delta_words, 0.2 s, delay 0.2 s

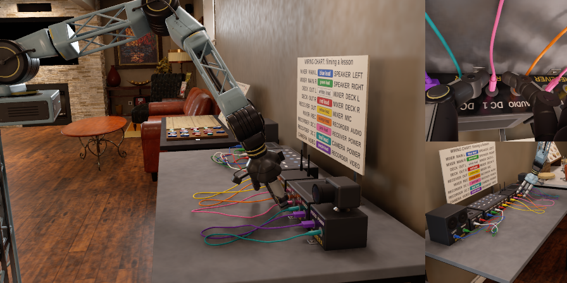R 189 422 1129, 39 90 20, -23 -12 97, 18, tips 0 -22 176, 30 121 160, 0 19 178, -30 123 158. Camera 469, -1 20 98, 100 3 0

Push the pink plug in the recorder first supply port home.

R right 0 close 7t500505500i500504497m500495500r500502498
